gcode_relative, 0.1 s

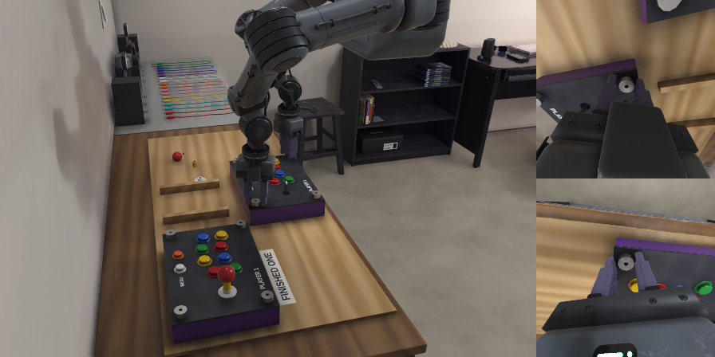R 193 -178 83, 0 0 -100, -29 96 0, 31. L 360 94 82, 0 0 -100, 93 -37 0, 31. Base. Camera 597 1168 720, -22 -86 -46, -97 25 0

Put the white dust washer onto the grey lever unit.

T1 G91 G1 X16.1 Y-0.7 Z6.9 A0.0 B0.0 C4.2 S31.5
T2 G91 G1 X-5.2 Y11.8 Z10.5 A0.0 B0.1 C0.4 S30.8
